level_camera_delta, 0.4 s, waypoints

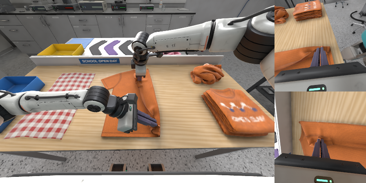R 14 380 446, -1 94 35, 1 35 -94, 4. L 70 394 162, 73 69 0, 1 0 -100, 5. Base. Head 0 49. Camera 428, 0 75 66, 100 0 0

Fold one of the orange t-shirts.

R507512500499501500501 L503505500501500497501 E501500
